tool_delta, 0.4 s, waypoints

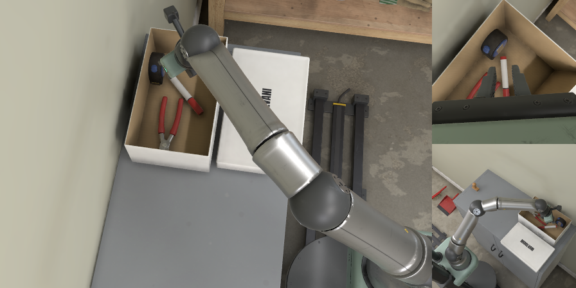R -81 1000 574, -26 90 35, 80 0 60, 25. Camera 1133, 1 94 35, 100 -1 0

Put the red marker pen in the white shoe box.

R504509423500500500542
